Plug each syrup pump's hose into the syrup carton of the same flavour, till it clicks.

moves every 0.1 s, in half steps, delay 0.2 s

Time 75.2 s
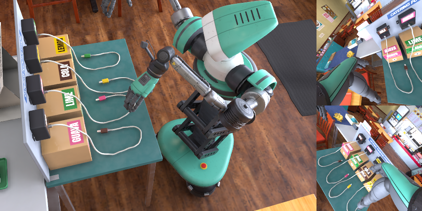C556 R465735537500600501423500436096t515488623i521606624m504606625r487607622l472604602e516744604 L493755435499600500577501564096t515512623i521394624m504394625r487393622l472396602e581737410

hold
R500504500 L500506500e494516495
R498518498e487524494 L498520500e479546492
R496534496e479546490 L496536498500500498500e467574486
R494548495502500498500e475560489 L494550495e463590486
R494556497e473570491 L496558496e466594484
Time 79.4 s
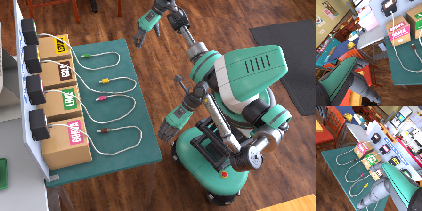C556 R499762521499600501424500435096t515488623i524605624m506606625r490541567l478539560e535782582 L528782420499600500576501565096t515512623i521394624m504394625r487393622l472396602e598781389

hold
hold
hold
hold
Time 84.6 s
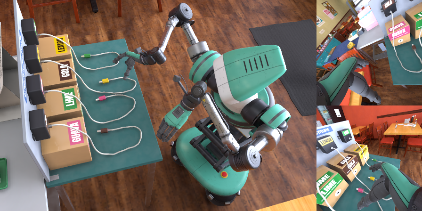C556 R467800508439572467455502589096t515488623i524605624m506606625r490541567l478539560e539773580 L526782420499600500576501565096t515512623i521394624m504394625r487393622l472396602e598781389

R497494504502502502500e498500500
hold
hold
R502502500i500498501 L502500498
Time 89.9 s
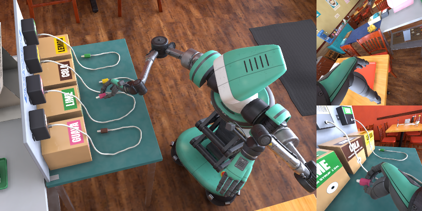C556 R448839496435571472457496590018t515532623i524564625m506565625r490542556l478542551e516820568 L579777367499600500557501582096t515512623i521394624m504394625r487393622l472396602e660780373

R514490458t502523491i498487496r500501500e475482464
R513496464498502502500e475448476
R511498469498504500500t502521493i498489497m499489496e477434478
R511496469500506500500t503525491i498487496m499486495e479430475
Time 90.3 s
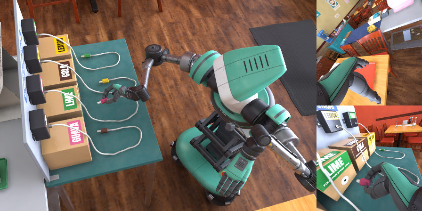C556 R452834485434571474459496591018t515532623i524563625m506565625r490543556l478542551e509823555 L579778367499600500557501582096t515512623i521394624m504394625r487393622l472396602e661780373

R514498462500506498500e479428465
R518498450500504498500i498486495e479428450
R519496442500504498500t503525490e481436437
R522496434500506500500e485436425
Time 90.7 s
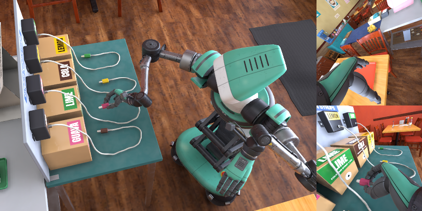C556 R454834477433571476463496593017t515532624i524563625m506565625r490543556l478542551e504809549 L579778367499600500557501582096t515512623i521394624m504394625r487393622l472396602e661780373

R528496417500508500500t502522492i498488496m500488495e490434405
R531492403500510500500t502520493i498489497m500488496e497440382
R534494396500510500500t502523492i498487496m500487495e508448380
R536498396500508500500t503526490i498486495m499485494e518462379
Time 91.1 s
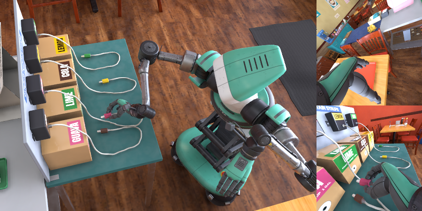C556 R459833461432570479467496594017t515532624i523563625m506565625r490543556l478542551e500795533 L579777367499600500558501582096t515512623i521394624m504394625r487393622l472396602e661780373

R534494396500508500500t503527490i498485495e527472383
R533498398500510498500e538480380
R529502399498510498500e550482382
R518506408498508500500e556486393
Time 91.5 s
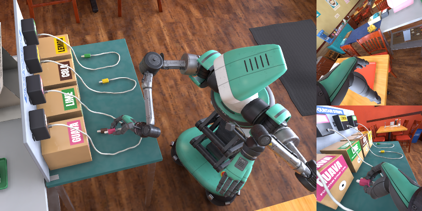C556 R466832439431570485475496597017t515531624i523563625m505564625r490543556l478542551e504786506 L579778367499600500557501582096t515512623i521394624m504394625r487393622l472396602e661779373

R498516431e544502424
R475534462
R452542499500500500500
R439542527
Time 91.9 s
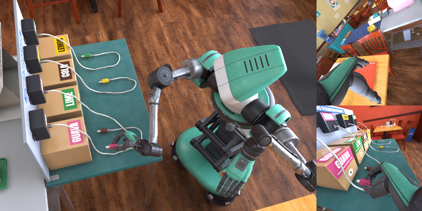C556 R469835422430571488480496598017t515531624i523563625m505564625r490543556l478542551e514784484 L580778367499600500557501582096t515512623i521394624m504394625r487393622l472396602e661780373

R443534554
R454520564t503525491i498487496m500487495
R470510554t502520493i499489497m500489496
R481504536
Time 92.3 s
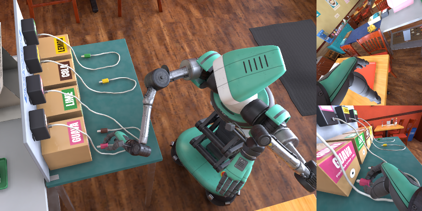C556 R457844429430571489480496598017t515531624i523563625m505564625r490543556l478542551e512789486 L579778367499600500557501582096t515512623i521394624m504394625r487393622l472396602e661780373

R491502517
R497500506
hold
hold
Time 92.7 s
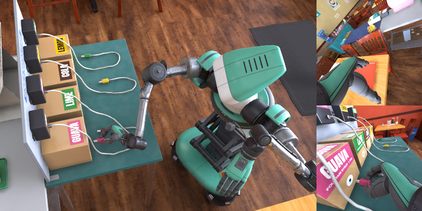C556 R453845435430571488480496598017t515531624i524563626m506565626r490543556l478542551e508788493 L579778367499600500557501582096t515512623i521394624m504394625r487393622l472396602e661780373

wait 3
R491496503497490504500t502524492i498488496m500487495
R484494502495480507500t503527490i498486495m500485494
R480496501497484506500
R480498497t503528489i497485495
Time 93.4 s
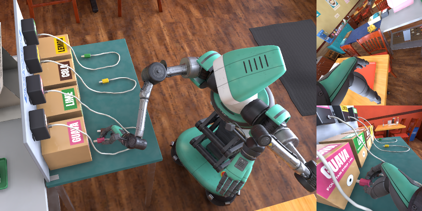C556 R452844435430570486477496597017t515531624i524562626m506564626r490543556l478542551e507787495 L579778367499600500557501582096t515512623i521394624m504394625r487393622l472396602e661780373

R481498493m499484493
R481498491
R481498491
R483498491498500502500
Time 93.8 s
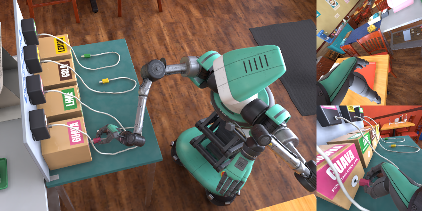C556 R448844434430568481470497595017t515531624i524562626m506564626r490543556l478542551e507787497 L579778367499600500557501582096t515512623i521394624m504394625r487393622l472396602e661780373

R484498487
R480500485t504532487i498483494m500483493
R476502482t505535484i498481493m500481492
R475500480t506538481i497480491m499479490
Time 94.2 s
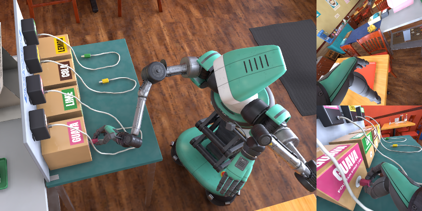C556 R445843433429568481471497596017t514531624i523562626m506564625r490543556l478542551e507789494 L579777367499600500558501582096t515512623i521394624m504394625r487393622l472396602e661780373

R471500478i496480492
R471502478
R474506482
hold
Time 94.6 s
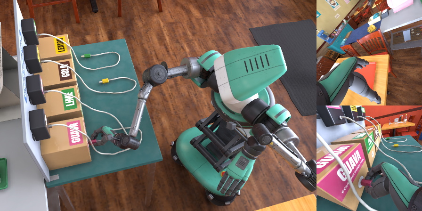C556 R442843431429568481472497596015t509533623i523561625m502565626r490543556l478542551e508790491 L580777367499600500558501582096t515512623i521394624m504394625r487393622l472396602e661780373

hold
hold
R478506487t511535483
R480506485
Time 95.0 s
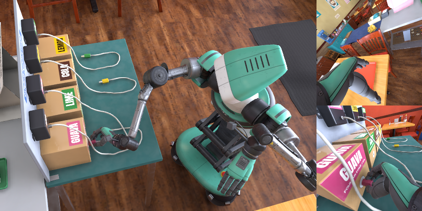C556 R442843430429568482472496596015t508534623i522561625m501566626r490543556l478542551e509791490 L580777367499600500558501582096t515512623i521394624m504394625r487393622l472396602e661780373

R478504485t511534484m504477490
R476506482
R474506482
R472506482
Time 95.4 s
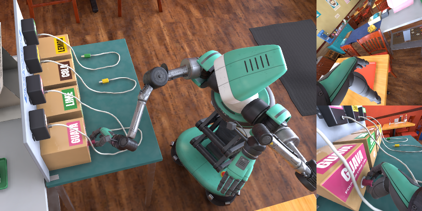C556 R441843429429568482472496596015t508534623i522562625m501567626r490543556l478542551e509791489 L580777367499600500557501582096t515512623i521394624m504394625r487393622l472396602e661780373

Rt512533485i498481493m505477490
hold
hold
L493504495
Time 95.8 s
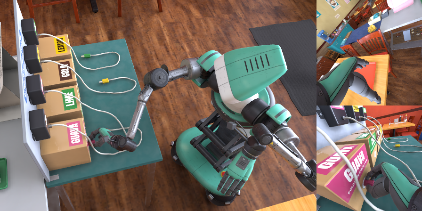C556 R440843429429568482472496596013t508537622i522561625m504569627r490543556l478542551e510792488 L580777367499600500558501582096t515512623i521394624m504394625r487393622l472396602e661780373

R485510494
R495510505
R500510514
R504510517
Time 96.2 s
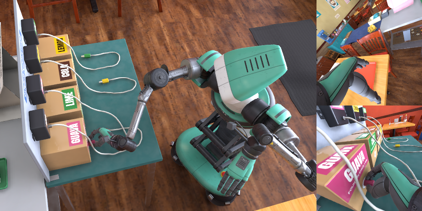C556 R440843429429568482472497596013t508537622i522561625m508568627r490543556l478542551e509792488 L580777367499600500557501582096t515512623i521394624m504394625r487393622l472396602e661780373

R504508517
hold
Rt508534484i498483493m496477490
hold
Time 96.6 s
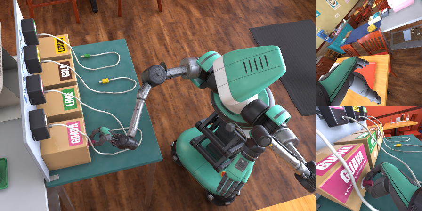C556 R440843430429567479470497595013t511534623i523559625m509566627r490543556l478542551e508790492 L579778366499600500557501582096t515512623i521394624m504394625r487393622l472396602e661780373

hold
hold
hold
R497510508t506535484i497489495m501480490
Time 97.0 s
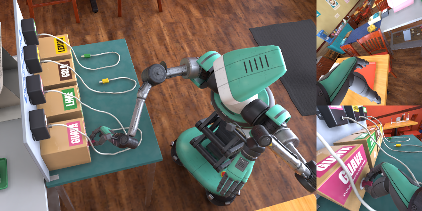C556 R441843430429567479470497595011t513533624i524555624m505564627r490543556l478542551e508790493 L580778367499600500557501582096t515512623i521394624m504394625r487393622l472396602e661780373

R495510507t505522491i499498498m501488493r500498502l500499501
Rt503500499i500510501m501502497r500499504l501498505
Rt502488500i501518501m499509498r500498509
Rt502486501i502519502m500510499l500499504
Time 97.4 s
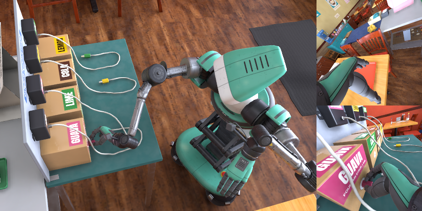C556 R441843431429567479470497595012t513533624i524555624m507564627r490542557l478542552e508790493 L580778367499600500557501582096t515512623i521394624m504394625r487393622l472396602e661780373

R497504506t501487501i500512501r500499505
R507492505t500493500i499504500r500500502l500500502
R519482507t500499500m500501500r500500501
R535470511t500502500m500499500
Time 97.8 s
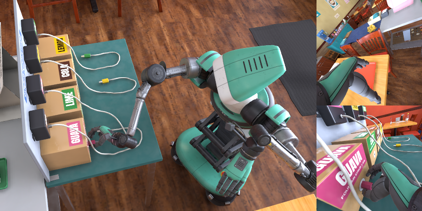C556 R440844432429568480470497595041t515518625i525574625m506574625r490541565l478540556e507790493 L579778367499600500558501582096t515512623i521394624m504394625r487393622l472396602e661780373

R546462517m500499500l500500501
R558462529l500500501
R567470542502502498500
R566492556503508496500
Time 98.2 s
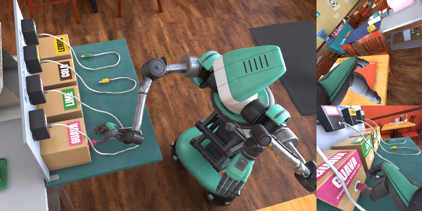C556 R448837435429567480470497595039t515519625i524574625m506574625r490541566l478540558e507785498 L579778367499600500558501582096t515512623i521394624m504394625r487393622l472396602e661780373

R559514563501514494500e494486538
R547528562501516496500l501499501e493498533
R536530556503512496500
R526530542503508496500
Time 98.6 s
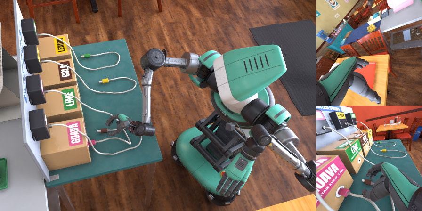C556 R461836447429569484476498597039t516519625i524574625m506573625r490541566l478540559e506780507 L579777367499600500558501582096t515512623i521394624m504394625r487393622l472396602e661780373

R514516526500506498500
R508510515
R505504507
hold
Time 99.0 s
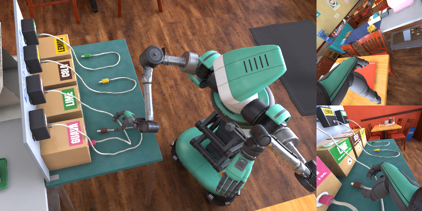C556 R466842455430570489481497598039t515519625i524574625m506573625r490541566l479539559e504781513 L579778367499600500557501582096t515512623i521394624m504394625r487393622l472396602e661780373

hold
hold
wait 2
R484510498500502500500
R468522495
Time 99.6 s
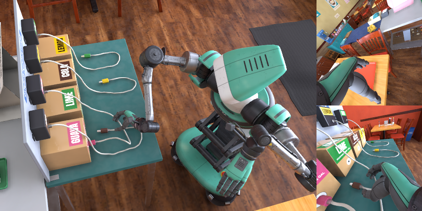C556 R466842455430570489482497598039t515519625i524574625m506573625r490541566l479539559e504782513 L579778367499600500557501582096t515512623i521394624m504394625r487393622l472396602e661780373

R457536492502502498500
R453544491500502498500
R463542492500502500500
R478532497t500503500i500498500m500498500
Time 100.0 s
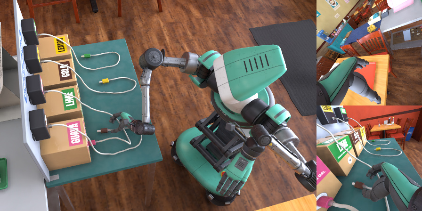C556 R460846454430571490483496598039t515519625i524574625m506573625r490541566l479539559e503784510 L579778367499600500557501582096t515512623i521394624m504394625r487393622l472396602e661780373

R490518499t500506500i500496500m500495500
R496508501
Ri500496500m500496500
R500502500t500504499i500499500m500499500
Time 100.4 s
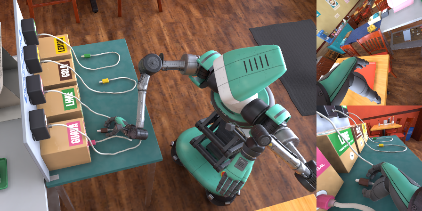C556 R455854453430571491484496599033t516523625i524571625m506570625r490541566l479539559e503789507 L579778367499600500557501582096t515512623i521394624m504394625r487393622l472396602e661780373

Rt500511497i499495499m500495498r500500498l500500498
Rt501519494i499492498m499491497r500500497
Rt502525492i499488497m499487496l501500497
Rt501515496i499493499m499492498r500500497
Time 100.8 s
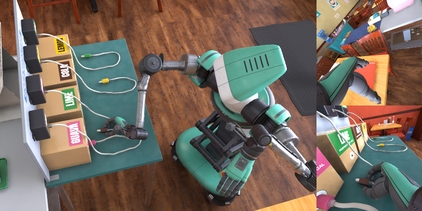C556 R455854453430571491484496599025t516528624i524569625m507568625r490541565l479539559e503789507 L579778367499600500557501582096t515512623i521394624m504394625r487393622l472396602e661780373

Rt501515495i499491498m500492498r500500497l501501497
Rt502518493i498488497m500490496
Rt502522491i498486496m500488495r500500497l500500498
Rl500500498
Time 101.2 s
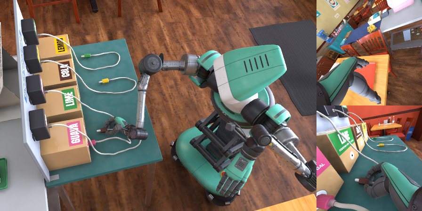C556 R455854453430571491484496599016t516534623i524567625m506565624r490540562l479539556e503789507 L579778367499600500557501582096t515512623i521394624m504394625r487393622l472396602e661780373

Rm499487496r500501497l500500498
Rl500501498
R502498502
R507486509r500501498l500501499
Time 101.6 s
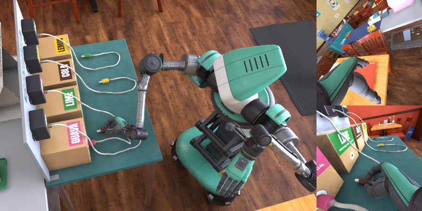C556 R455854453430571491484496599016t516535623i524566625m506565624r490540559l479540553e503789507 L579778367499600500557501582096t515512623i521394624m504394625r487393622l472396602e661780373

R513470520
R519442533t501515495i499490497m501492496l500501499
R522424542t501514495r499501499
R520422539499498510500t501516494
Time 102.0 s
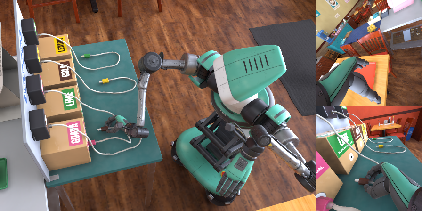C556 R456850456430571491484496599015t516535623i523566625m505564625r490542556l478541551e503785513 L579778367499600500557501582096t515512623i521394624m504394625r487393622l472396602e661780373

R515428535495496519500t502519493i498489497m500490496
R508434527494494529500t502521492i498488496m499488495r500501500e510470544
R502436525493492533500t503522491i498487496e513470538
R499436522493490535500t503523491i498486496m500487494e511480538
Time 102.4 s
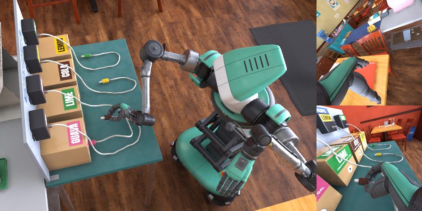C556 R460835463425565488482497598016t515534623i524566625m506564625r490543556l478542551e504780522 L579778367499600500558501582096t515512623i521394624m504394625r487393622l472396602e661780373

R496438526492492537500e508490542
R493444533492492537500e509492546
R489452545493492533500
R480460568495496519500e511518587
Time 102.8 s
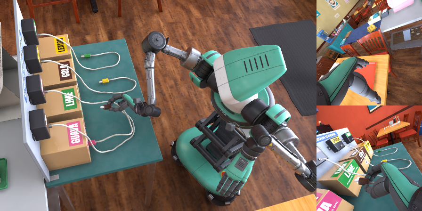C556 R459820468412543479476498597015t516535623i524566625m506564625r490543556l478542551e506775531 L579778367499600500557501582096t515512623i521394624m504394625r487393622l472396602e661780373

R473472589e512556613
R471492603500500500500e518592624
R471510603e528606613
R473520589503502490500e533590590
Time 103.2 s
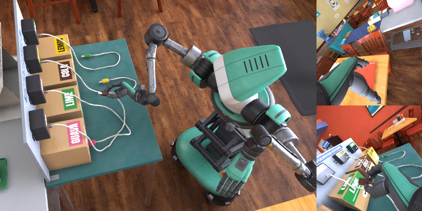C556 R455811481408529475473497596015t516535623i525565625m506564625r490543556l478542551e508780549 L579778367499600500558501582096t515512623i521394624m504394625r487393622l472396602e661780373

R479526574505502479500e533568562
R483530560508504471500e526544540
R482532552509504467500
R483536546510504463500
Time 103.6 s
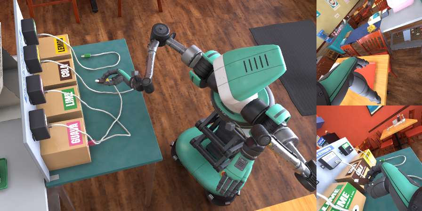C556 R449815501410537476473497596015t516535623i525565625m506564625r490543556l478542551e515799569 L579778367499600500557501582096t515512623i521394624m504394625r487393622l472396602e661780373

R483540544510504463500t503516494i498490497m499490496
R480538538510506463500t503516495
R477536533509506465500
R474540528509504469500t502518494i498489497
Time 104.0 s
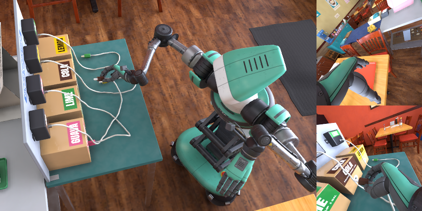C556 R446824511422560482475497597015t516535623i525566625m506564625r490543556l478542551e519804573 L579778367499600500557501582096t515512623i521394624m504394625r487393622l472396602e661780373

R466546527506502475500t502517494i498490497m500492497
R454554525504502484500t501518493
R446558522t502521492i498488497m500490496
R452546513t502523490i498486496m500489495
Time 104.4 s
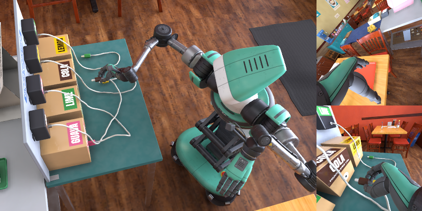C556 R440833518438578489478496597016t517534624i524566625m505563625r490543556l478542551e517803572 L579778367499600500557501582096t515512623i521394624m504394625r487393622l472396602e661780373

R465528505t502524490m500488495
R482512499t502525489i498484495m500487494
R494506499
Rt501517494i498488497m501490496
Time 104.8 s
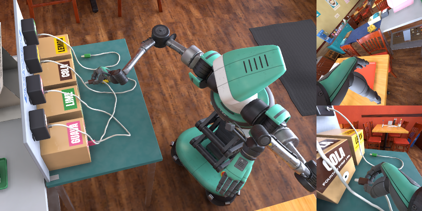C556 R430843521440580490478496598015t517535623i524566626m505563625r490543556l478542551e515801569 L579778367499600500557501582096t515512623i521394624m504394625r487393622l472396602e661780373

hold
hold
hold
hold
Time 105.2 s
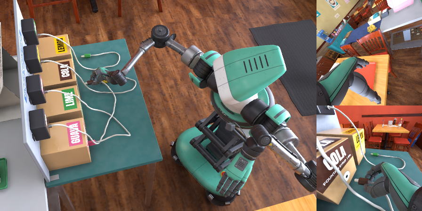C556 R429844521440579490478496598015t517534623i525566626m506564625r490543556l478542551e515801568 L579778367499600500557501582096t515512623i521394624m504394625r487393622l472396602e661780373

hold
R490494501500506500500
R482492501500510500500
R478494497
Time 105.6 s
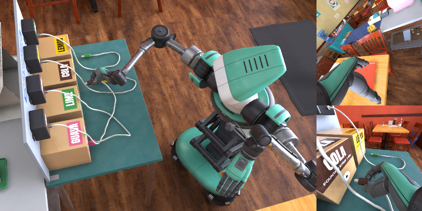C556 R429844521440579491480496598015t517534624i525565626m506563625r490543556l478542551e514800568 L579778367499600500557501582096t515512623i521394624m504394625r487393622l472396602e661780373

R481498495500502500500
R481498493
R481498493
R479498495
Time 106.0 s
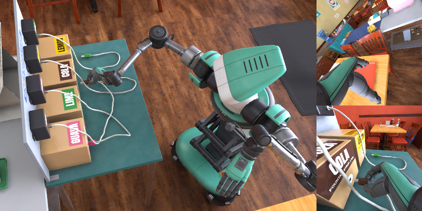C556 R425844520440579493483496598015t517534624i525565626m506563625r490543556l478542551e512798564 L579778367499600500557501582096t515512623i521394624m504394625r487393622l472396602e661780373

R481498493500500502500
R483498493
R485498492
Rt502519493
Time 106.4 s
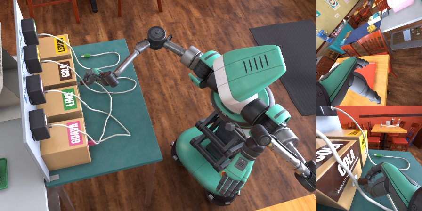C556 R420843519439579493483496598015t517534624i525565626m506563625r490543556l478542551e510797561 L579778367499600500557501582096t515512623i521394624m504394625r487393622l472396602e661780373

Rt503522492i497487496m499488495
Rt504525490i497486495m499487494
Rt504526489i497485495m499486494
Ri498485495
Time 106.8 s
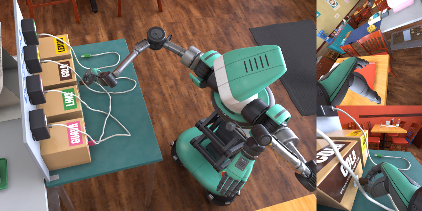C556 R419843518439579493484496599015t515534623i523565626m505564625r490543556l478542551e509796559 L579778367499600500558501582096t515512623i521394624m504394625r487393622l472396602e661780373

hold
R491500495
R485500490
R482500487
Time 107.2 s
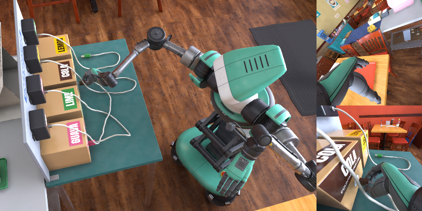C556 R419843518439579493484496599015t515535623i523565626m505563625r490543556l478542551e509796559 L579778367499600500557501582096t515512623i521394624m504394625r487393622l472396602e661780373

R482500487t502525490i498484495m501485494
R478498483
R473500480
R469500477
